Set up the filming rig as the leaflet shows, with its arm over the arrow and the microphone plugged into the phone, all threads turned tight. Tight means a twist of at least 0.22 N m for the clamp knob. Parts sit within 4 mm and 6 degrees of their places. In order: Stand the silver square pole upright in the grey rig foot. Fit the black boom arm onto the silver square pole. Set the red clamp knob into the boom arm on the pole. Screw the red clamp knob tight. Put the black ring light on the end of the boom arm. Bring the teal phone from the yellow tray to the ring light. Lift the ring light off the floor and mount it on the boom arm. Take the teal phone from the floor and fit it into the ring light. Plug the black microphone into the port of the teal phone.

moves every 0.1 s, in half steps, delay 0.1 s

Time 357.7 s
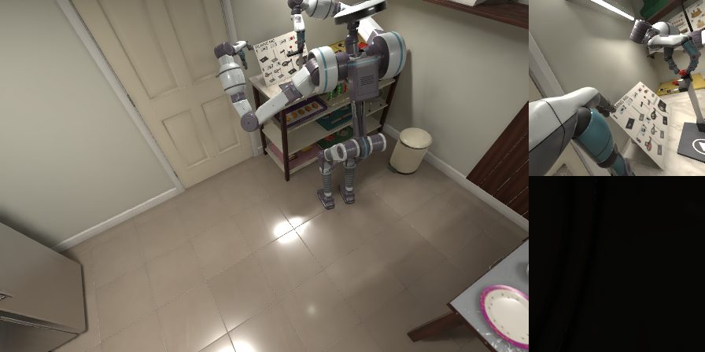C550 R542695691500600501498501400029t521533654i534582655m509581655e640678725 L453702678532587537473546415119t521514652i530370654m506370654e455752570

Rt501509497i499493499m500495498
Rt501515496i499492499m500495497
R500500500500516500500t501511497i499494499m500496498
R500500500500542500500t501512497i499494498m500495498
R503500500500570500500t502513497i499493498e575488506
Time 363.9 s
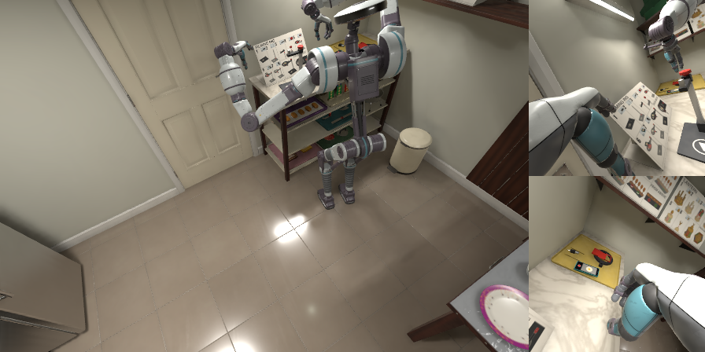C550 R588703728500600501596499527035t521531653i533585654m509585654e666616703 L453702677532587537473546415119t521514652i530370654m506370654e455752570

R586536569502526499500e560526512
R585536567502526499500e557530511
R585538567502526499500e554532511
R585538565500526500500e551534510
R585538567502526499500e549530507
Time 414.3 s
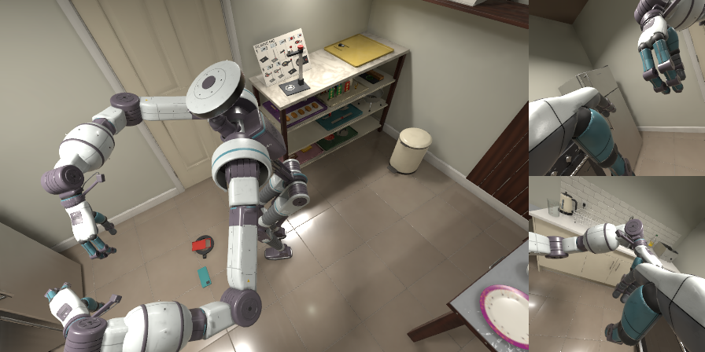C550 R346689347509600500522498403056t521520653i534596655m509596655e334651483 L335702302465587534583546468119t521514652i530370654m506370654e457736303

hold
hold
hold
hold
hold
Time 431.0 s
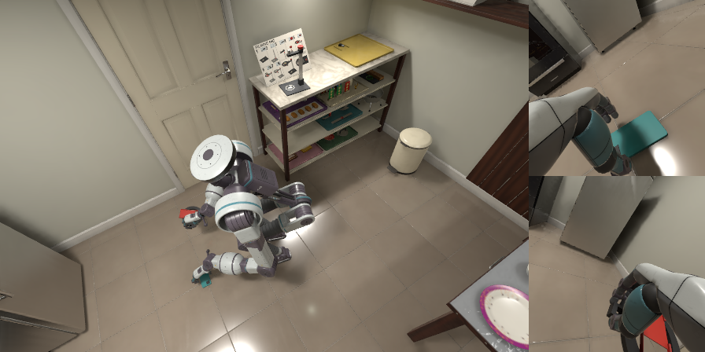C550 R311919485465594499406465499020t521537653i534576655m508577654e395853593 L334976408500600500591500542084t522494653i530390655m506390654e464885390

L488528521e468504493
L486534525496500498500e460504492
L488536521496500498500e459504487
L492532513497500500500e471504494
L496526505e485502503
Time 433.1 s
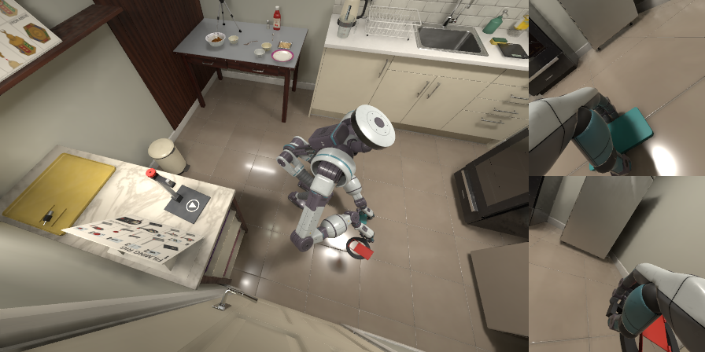C560 R687885329525594476567465434020t522536653i534576655m510577654e552818313 L725953394501600502406500534081t521493653i530392654m506391654e656851498

Li500506500m500505500
Lt500495500i500499500m500504500
Lt501494500i500504500m500502500
Lt501481499i500513499m500506499
L500508502500500500500t502469496i500521498m500511498
Lt502466495i500521498m500512498
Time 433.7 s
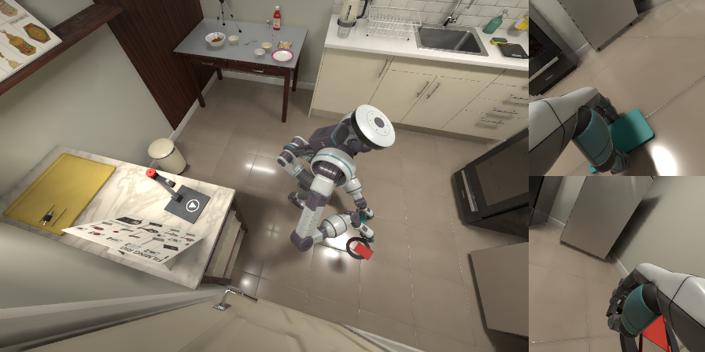C560 R687885329525594476567465434020t522536653i534576655m510577654e552818313 L725953394501600502406500534069t521488653i530399654m506399654e656851498

Lt503465494i500522497m500513498
L498504502t503466495i500521497
L498500502t502468495i499520497m500512498
Rt504532488 L498492502t502471496i499519498m500511498
L500480502t502473497i499517498
L500464500t502475497i500516498m501510498
L500458500t501476497i500515498m501509498
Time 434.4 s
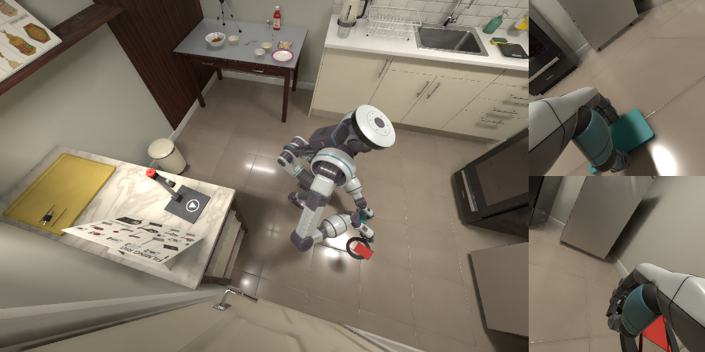C560 R687885329525594476567465434020t522536653i534576655m510577654e552818313 L725950394501600502406500534067t521487653i529400655m505400655e655851500

L500460500i500514498
L500466500t501477498e508496513
L500478500i500513499e509498510
L502488500t501478498m500508499
Lt501476498
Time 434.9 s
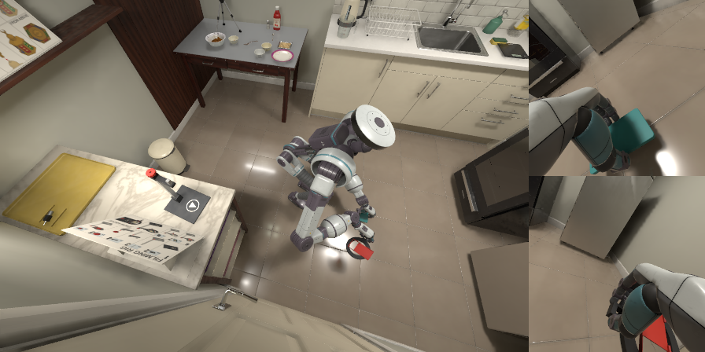C560 R687885329525594476567465434020t522537653i534576655m510577654e552819313 L725942394501600502406500534067t521488653i530400654m506400654e656850503

hold
hold
Lt501476497i500515498m500509498
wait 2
R500496500 L500496500
R500490500e489502518 L500490498e485494493
R500482500e480504535 L500482498e472486487
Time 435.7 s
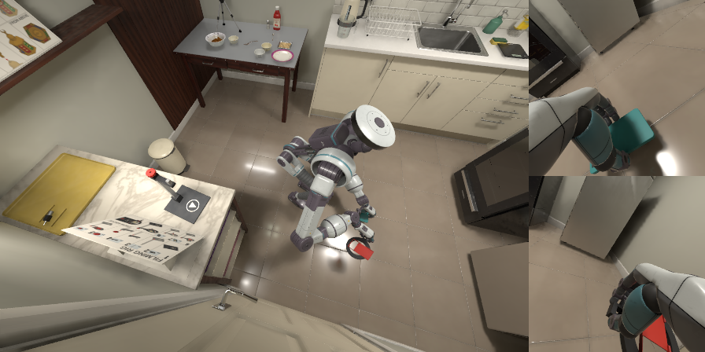C560 R687885329525594476567465434020t522537653i534576655m510577654e551819314 L725941394501600502406500534067t521487653i530400655m506400655e655850503

R500474500e477498543 L500474498e468478485
R500466500e479490541 L504468503e470470487
R500460498e481480541 L502458500e470462485
R500452500498500500500e481476543 L502450500500500498500e472456487
R500446500e483474544 L500444498e474454488
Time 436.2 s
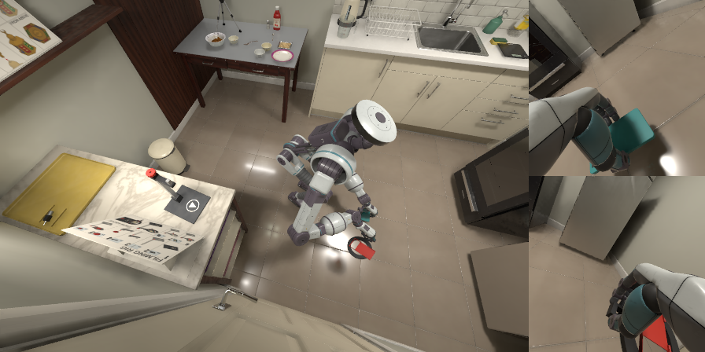C560 R687876329525594476567466434020t522537653i534576655m510577654e546815325 L726933394501600502406500534067t521487653i530400655m506400655e647842499

R500446500e485472540 L500446498e478454488
R500450500e488468535 L500450498e480454489
R500454500498500500500e491466531 L500456500e484454489
R500452500e491466529 L502454500e485454491
R500456500e494466527 L502456500e487456492
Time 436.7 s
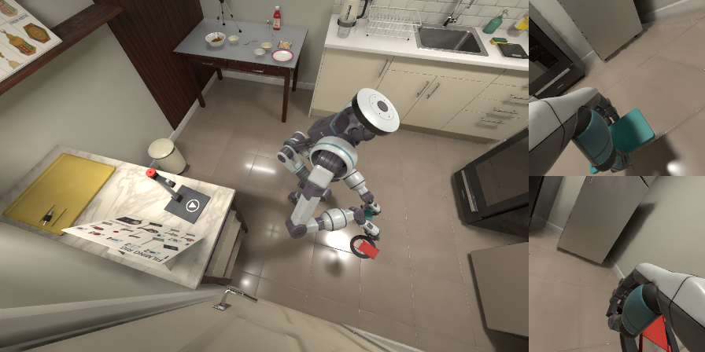C560 R688862329525594476567465435020t522537653i534576655m510577654e543807334 L726920394501600502406501534067t521487653i530400655m506400655e642829496

R500458498t503532488i497481493m498486493e494468527 L500456498e487456492
R500462500e496468526 L498460500e487456492
R500456500e496466524 L500456500e487456492
R500458502e496466524 L500458502e489456494
R500456500e496468526 L500456500e489456494
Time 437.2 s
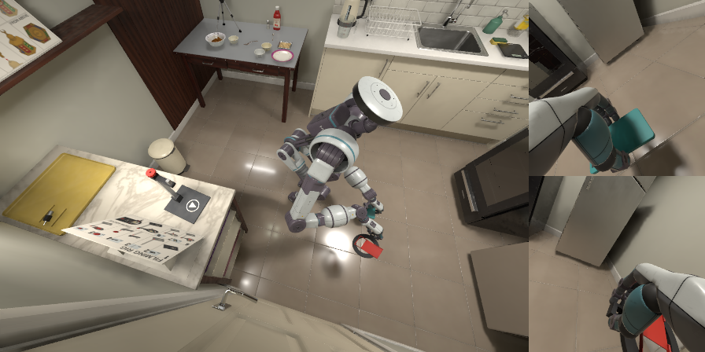C560 R688851329525594476567465435020t521537653i535576655m508577654e541798340 L726908394501600502406501534067t521487653i530400655m506400655e639818494

R498458500e496468524 L500458500e489458492
R500458500e496468522 L500458498e489458492
R500458500e498468522 L500456500e489458494
R500458500e498468522 L500456500e491458494
R500458500e499468520 L500460500e491458494
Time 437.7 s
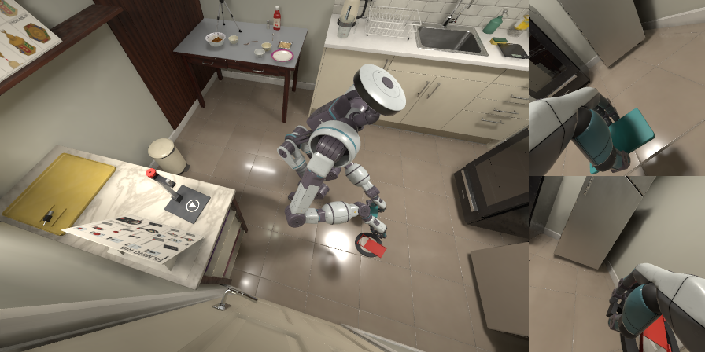C560 R688840328525594476567465435020t521537653i535576655m508577654e540789346 L726897394501600502406501534067t521487653i530400655m506400655e637807492

R500458500e498468522 L500458500e491460494
R500458500e498468522 L500458500e491460494
R500456500e498468522 L500456500e491460494
R498458500e498468522 L500456502e489460494
R500458500e498470522 L500456500e489460494
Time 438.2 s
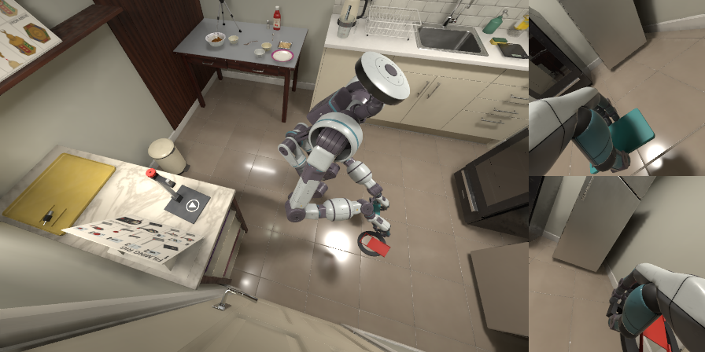C560 R688829328525594476567465435020t521537653i535576655m508577654e540781352 L726886394501600502406501534067t521487653i530400655m506400655e634796490

R500458500e500470522 L500458500e491460494
R500456500e500470522 L500456500e489460494
R500454500e500470524 L500454500e489460494
R500456502e500470526 L500456500e489460492
R498458502e500470526 L500458502e489460492
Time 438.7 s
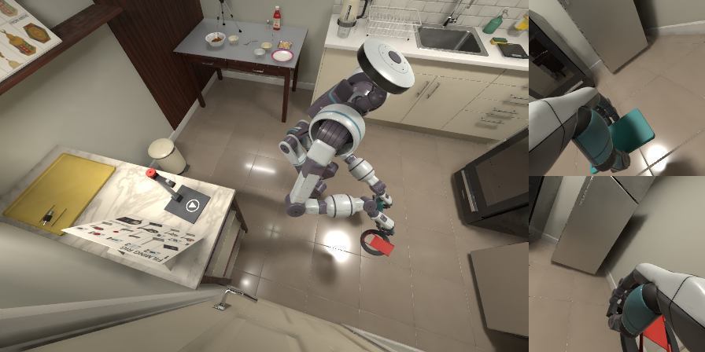C560 R688817329525594476567465435020t521537653i535576655m508577654e539773358 L726874394501600502406501534067t521487653i530400655m506400655e632785488

R500458500e502470527 L500458500e489460492
R500458500e503472531 L498458500e487460490
R498462500e502472535 L498462500e487458490
R498468502e502472537 L498468502e488458488
R498476502e502478537 L498476502e490464488
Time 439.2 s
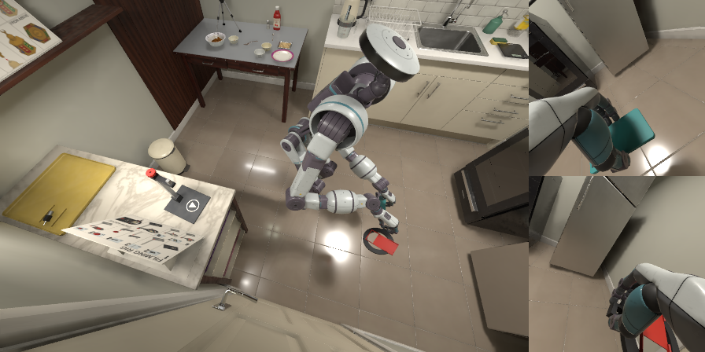C560 R687807329525594476567465435020t521537653i535576655m508577654e539765366 L726864394501600502406501534067t521487653i530400655m506400655e629775486

R498484502e504490537 L498484502e488476488
R498494502500502502500e504502535 L497494504e487490490
R498498500e504506523 Le491498494
Re500504510 Lt500476497
hold
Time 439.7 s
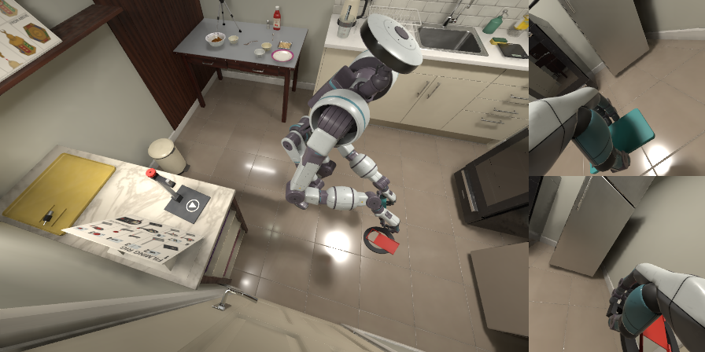C560 R687805329524594476567466434020t521537653i535576655m508577654e540764373 L725862394501600502406501534067t521487653i530400655m506400655e627771484

hold
R505490497498498500500 L508488499498500498500e509500510
R510480491 L516478501495500495500e518502523
R515464482498496498500 L530466503491500490500e533502546
R520452479496494497500 L538454504486500486500e547500562
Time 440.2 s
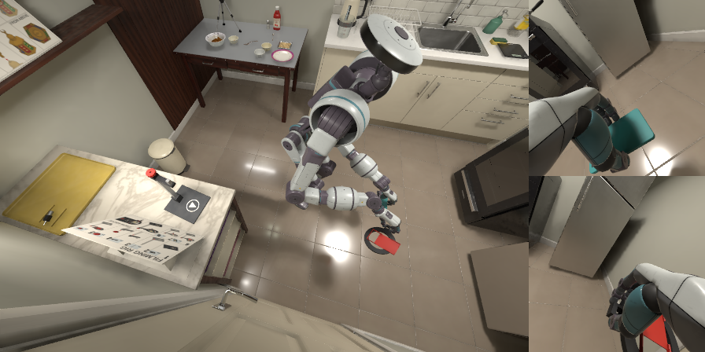C560 R688803328525594476567465435020t521537653i535576655m508577654e541763370 L728859394504600500406504534067t520487653i530400654m506400655e630772489

R523440473495492495500 L550436506483500479500e560496579
R520434475495492495500 L553424511482500477500e571490589
R517430472495492495500 L554418515483500477500e560488579
R516426474497492495500 L556412519485502477500e533488558
R512428476496494497500 L553410521487502480500e515490543
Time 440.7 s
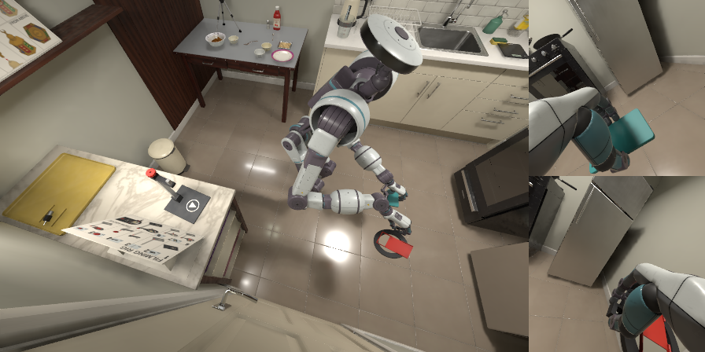C560 R694786321531591474570460441020t521537653i535576655m508577654e543760358 L742841397523596486409526532067t520487653i530400654m506400655e643770508

R512428478496494497500 L551406525491500482500e512492538
R512428478498494498500 L549404524494500487500e520492536
R512426478498494500500 L548404526496500489500e528488537
R510426477498496500500 L548404528497498491500e538484539
R507426481498496500500 L546404530501498494500
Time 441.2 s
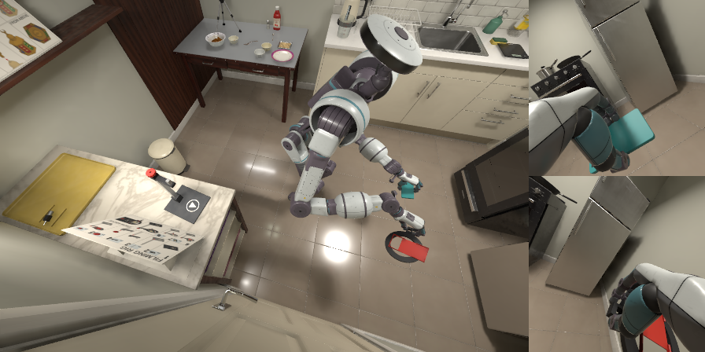C560 R697767315534590474572457446020t521537653i535576655m508577654e546755346 L756816403536591480414540530067t520487653i530400654m506400655e650766519

R505426481500496500500 L544402529503500496500
R505424481500494502500 L542400529503500496500
R505424481498494502500 L539402533e557474538
R505424481 L537402532502500498500
R503424482498496500500 L537400534504500499500t502475497i499514498
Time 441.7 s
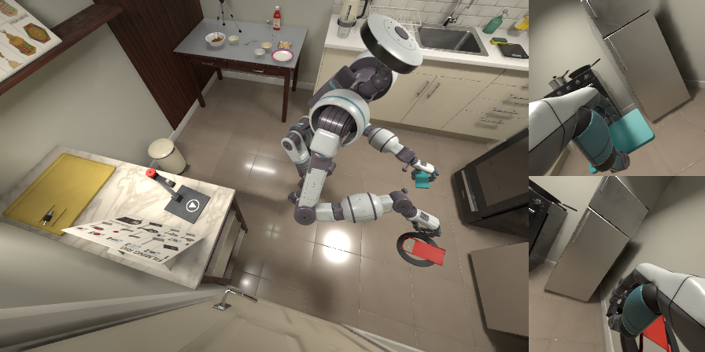C560 R698748310535590475574457449020t521537653i535576655m508577654e551749334 L767791412539590481415543530067t520487653i530400654m506400655e663760529

R503424484e518470452 L537400534
R501424482498496500500 L537400536502500498500
R501424482498496502500 L535402536502500498500e559462534
R500424486500494502500 L533400536502500498500e561458534
R498424486 L532400538
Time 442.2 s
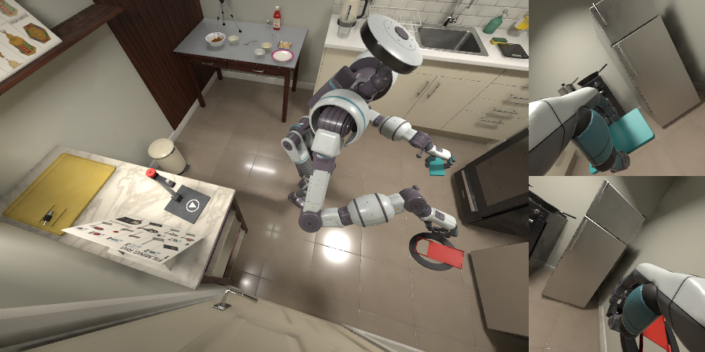C560 R699728306536590475576456452020t521537653i535576655m508577654e556740322 L777764421540590484415543531067t520487653i529400654m506400655e678751538

R496424485500496502500 L530400539502500498500
R496422485498494502500 L528398539504500499500
R496424487500494502500 L528400541e554450529
R494424489502494502500 L528398541e554448531
R492422489503494505500 L525400543502500498500e550448530
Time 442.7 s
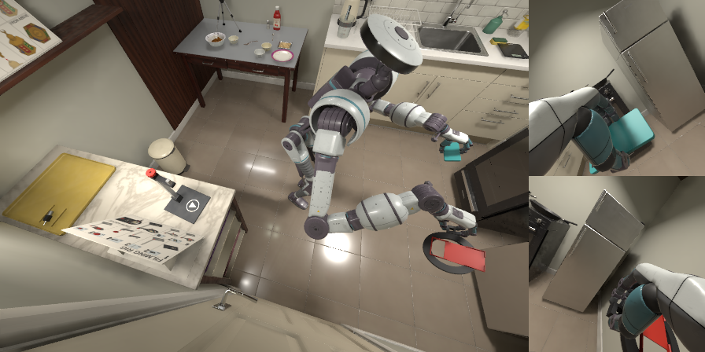C560 R698708302536591478579458455020t521537653i535576655m508577654e561731312 L784738432540590486416543532067t521487653i529400654m506400655e692739546

R489424490503494507500 L523402542e546446530
R487424494505492509500 L523400544502500500500
R483426495505492509500 L521400546
R478432498507492509500 L519400546504500503500
R475444504507492509500 L517400547503500505500
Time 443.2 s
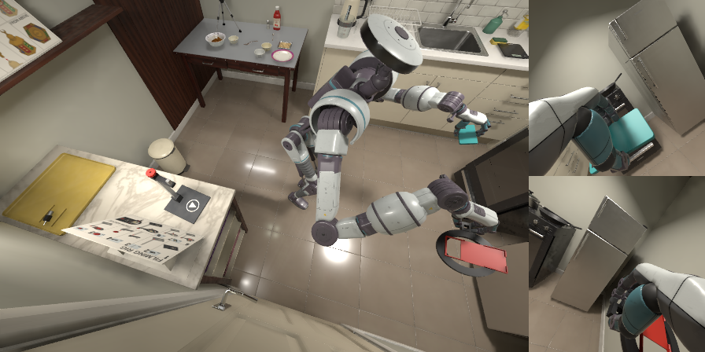C560 R694689300531593483584464459020t521537653i535576655m508577654e567719302 L790712444540590487416543533067t521487653i529400654m506400655e703725553

R479462505 L512398549503500507500
R483476503501498504500 L510400550503500507500
R491488503 L507402554503500509500
L501406555503500509500
L495410558503500509500
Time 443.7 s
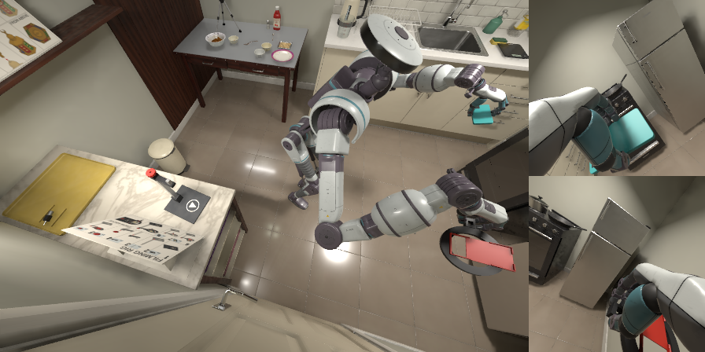C560 R690682302528595487587469461020t521537653i535576655m508577654e568715299 L793686457535593489413536534067t521487653i529400654m506400655e712708559

L487418557501500508500
R498498500 L482430550499500506500e503452529
L481446540499500506500e499456530
L485464530501500504500e499472520
L489480520e496490510
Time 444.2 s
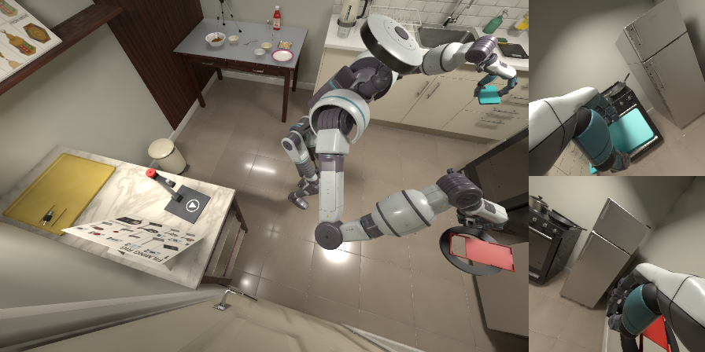C560 R690682302528595487587469461020t521537653i535576655m508577654e568715299 L789668470529595488411531534067t521487653i529400654m506400655e712698566

Le497498506
L498498502
hold
hold
hold
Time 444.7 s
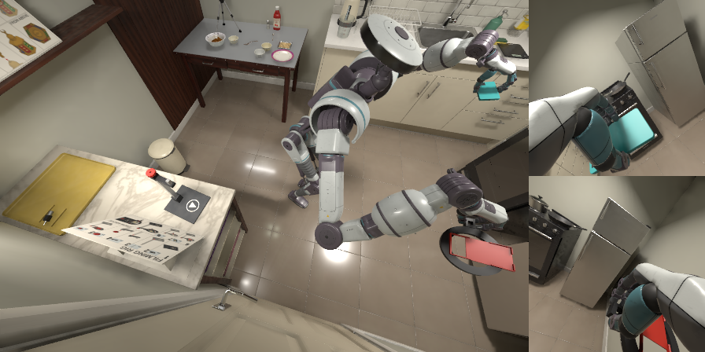C560 R690682301528595487587469461020t521537653i535576655m508577654e568715299 L788667472528595489411530534067t521487653i529400654m506400655e712697566

hold
B496503498
Ri495480493m500485493 B490507493
B483513488
B476519484
L497496508 B469524480
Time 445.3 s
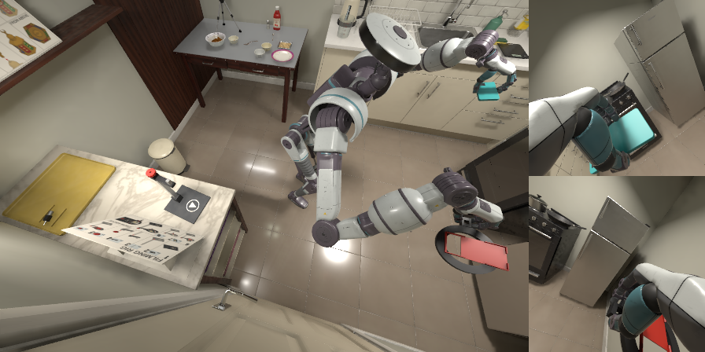C560 R685682304528595487586470459020t521537653i533577655m509577654e561714308 L786667472528595489412530537067t521487653i529400654m506400655e713697570

B463528476
B459531472
B455534469
B453537468
B451539467
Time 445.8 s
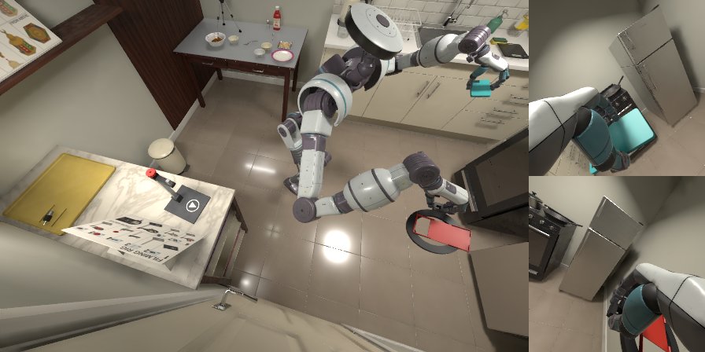C560 R662682321526595484581469451020t521537653i533577655m510577654e539715338 L780667478527595486416530545067t521487653i529400654m506400655e717697584

B450539466
B450539466
B451538467
B453536468
B457534470
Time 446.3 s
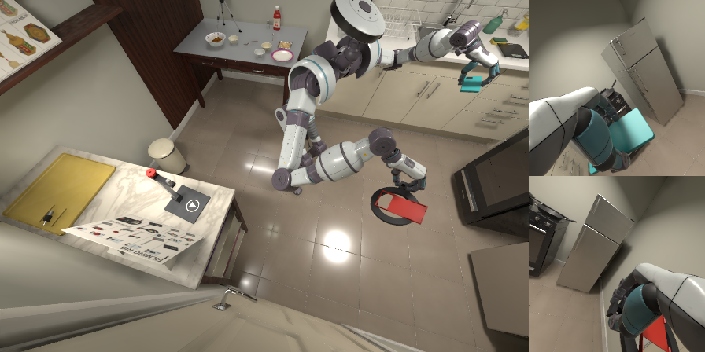C560 R637682346524595481575469441020t521537653i533577655m510577654e517715377 L773667487525595483422530555067t521487653i529400654m506400655e724697599

B461530473
B466526477
Ri498481493 B472521481
B478517486
B485511490
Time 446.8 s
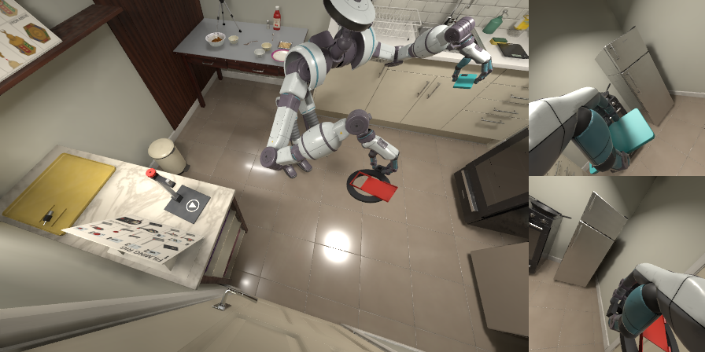C560 R622681365522595478569469435020t521537653i533577655m510577654e505715404 L770667494523595480427531562067t521487653i529400654m506400655e730697608

B492506495
R501502496 B498501496
B500499491
B500498482
B499498473
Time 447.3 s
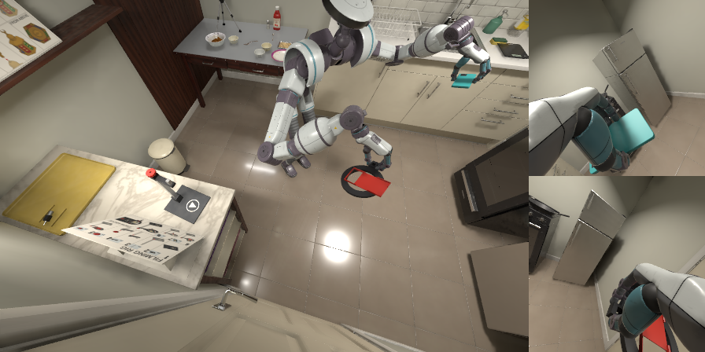C560 R617682367521595478567469433020t521537653i534576655m510577654e500715409 L768667491523595480429530564067t521487653i529400654m506400655e731697605

B498497464
B497496455
B497495447
B498495441
B498495435
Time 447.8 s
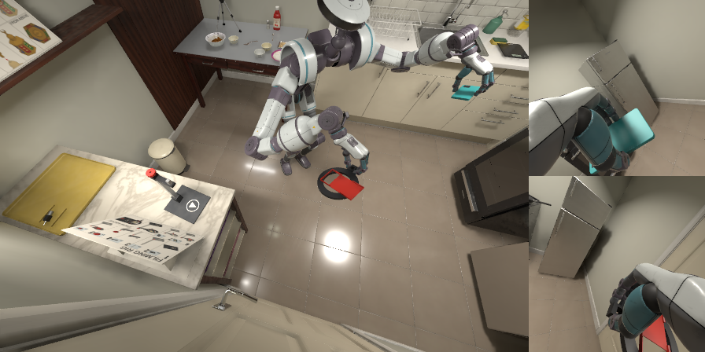C560 R586682363518595475556469423020t521537653i534576655m510577654e475715423 L755667462519595476440530574067t521487653i529400654m506400655e737697577

B497494429
B496493424
B496493420
B496493418
B497493416
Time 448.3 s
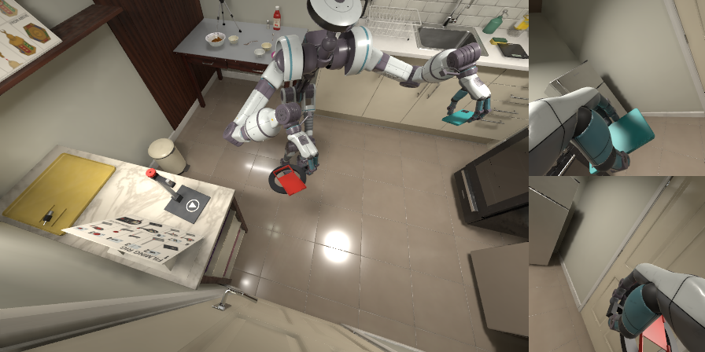C560 R531682367511595471533469411020t521537653i534576655m510577654e441715456 L721667416512595472462530588067t521487653i529400654m506400655e735697531

B497493416
B496493416
B496493418
B497493420
B497493424
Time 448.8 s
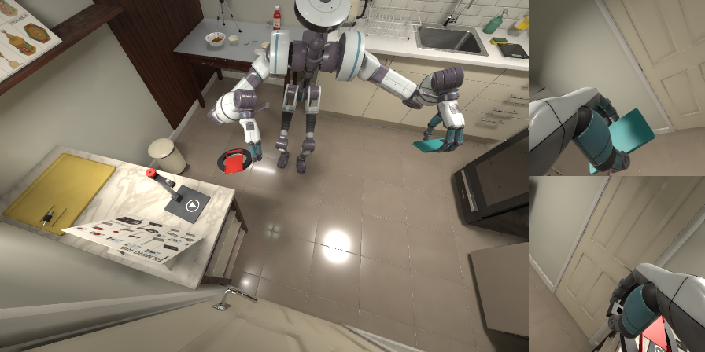C560 R475682388501595469504469405020t521537653i534576655m510577654e416715501 L670667378503595470491530595067t521487653i529400654m506400655e719697484

B497493428
B497494433
B497495439
B498496447
B498496455
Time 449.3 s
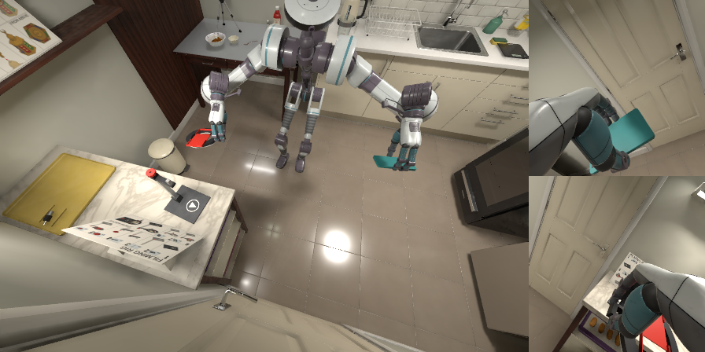C560 R435682418494595470481469407020t521537653i534576655m510577654e406715540 L622667360496595470514530594067t521487653i529400654m506400655e697697451

B499496462
B499497471
B499498480
B499499489
hold
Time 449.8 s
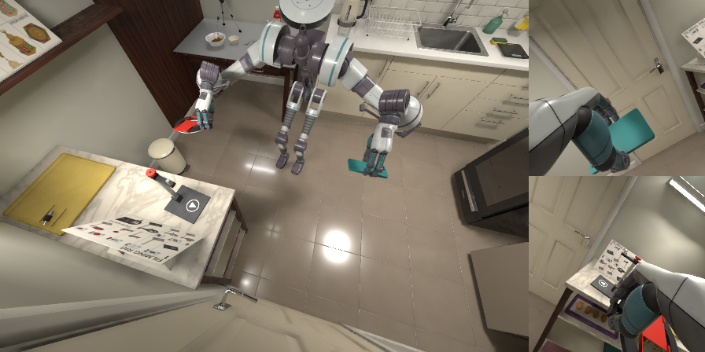C560 R420682434490595471470469410020t521537653i534576655m510577654e405715556 L599667355493595471525530592067t521487653i529400654m506400655e685697440

hold
hold
hold
hold
hold
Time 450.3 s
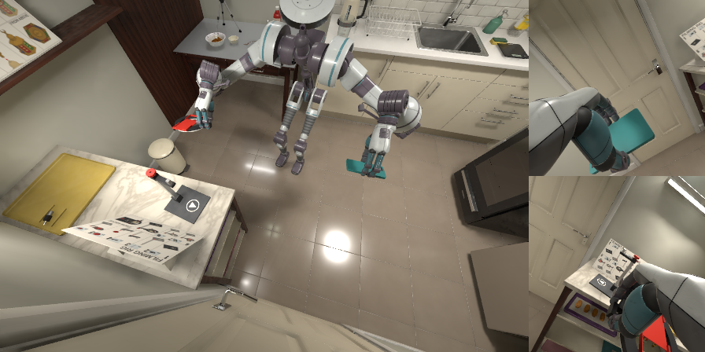C560 R420682435490595471470469410020t521537653i534576655m510577654e405715556 L599667355492595471525530592067t521487653i529400654m506400655e685697440

hold
hold
B501499500
B505497500
B510493499
B515489499
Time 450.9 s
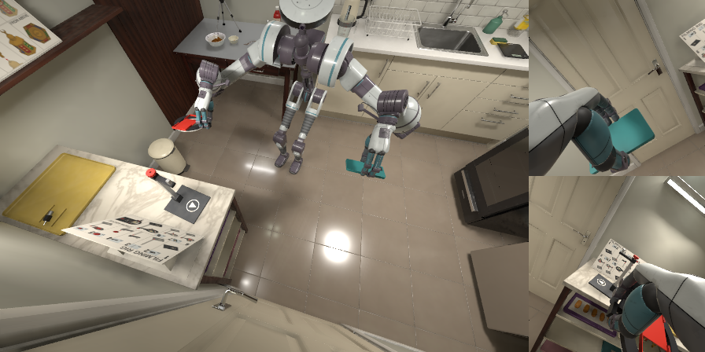C560 R418681434490595471470469410020t521537653i534576655m510577654e403715555 L597667355492595470525531592067t521487653i529400654m506400655e683697439

B520486499
B525483498
B529479498
B534476498
Ri497482494m498485492 B538473498
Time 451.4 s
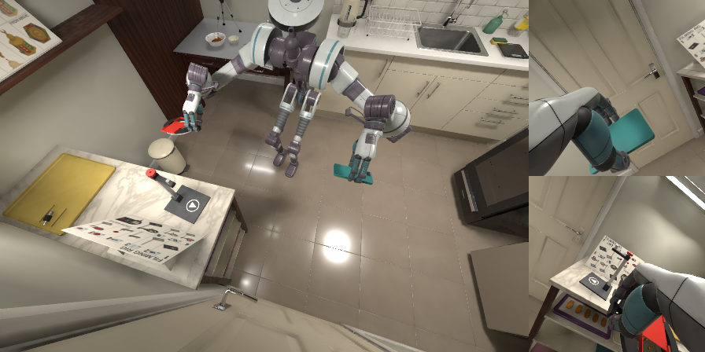C560 R402681428490595471470469410020t521537653i534576655m510577654e387715549 L581667347492595471526531592067t521487653i529400654m506400655e667697432

B542470497
B545468497
B548466496
B550464496
B552463496
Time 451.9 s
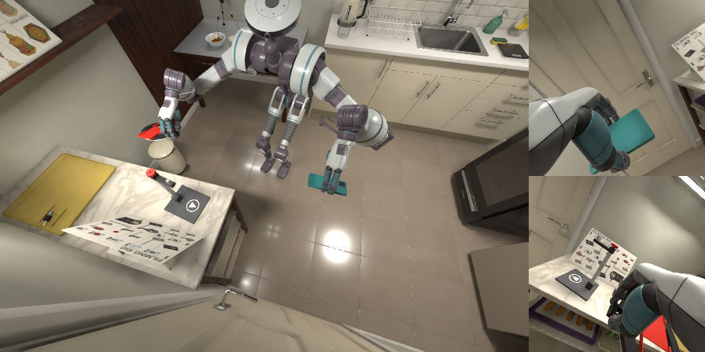C560 R373682418489595471468469410020t521537653i534577656m509576653e360715539 L550667335491595471527531591067t521487653i529400654m506400655e638697418

B554462497
B556461497
B556460496
B556459496
B556459496
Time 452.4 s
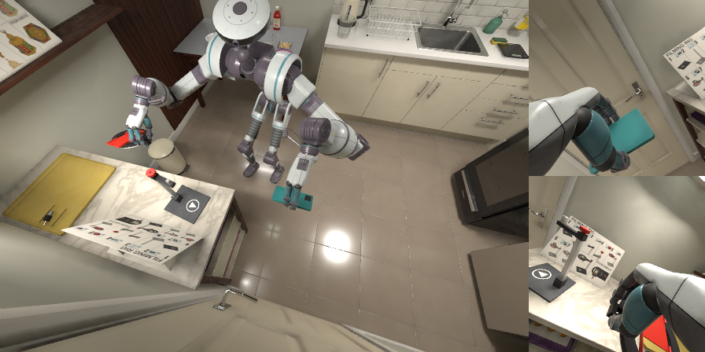C560 R338682406489595471467469411020t521537653i534577656m509576653e327715527 L514667320491595471528530591067t521487653i529400654m506400655e604697402

B556460496
B555462496
B553463497
B551464497
B548466497
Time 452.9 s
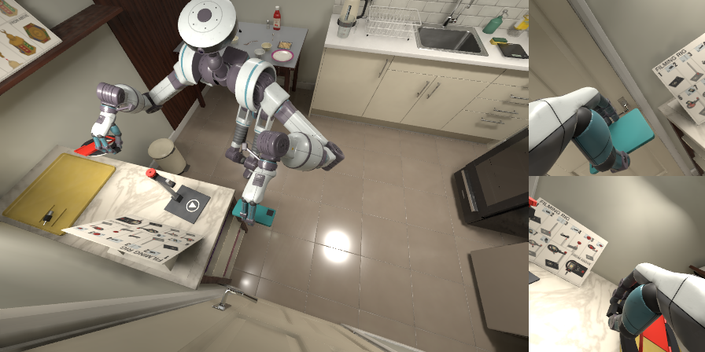C560 R304682394489595471466469411020t521537653i534577656m509576653e295715516 L479667307491595471529530591067t521487653i529400654m506400655e570697388

B545468497
B541470497
B538473497
B534476497
B530479498
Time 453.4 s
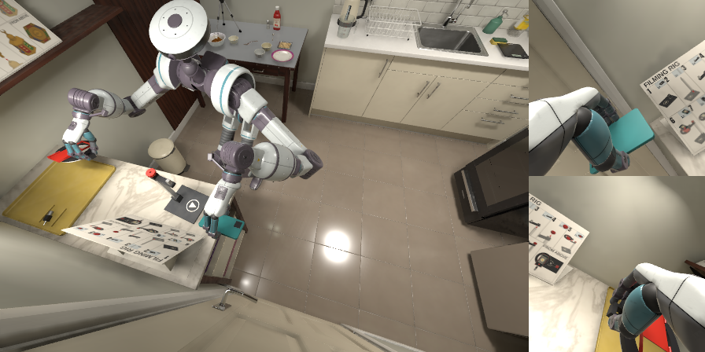C560 R278682386489595472465469411020t521537653i534577656m509576653e270715508 L452667297491595471530530590067t521487653i529400654m506400655e544697377

B525482499
B520486499
B515489499
B510493499
B505497500
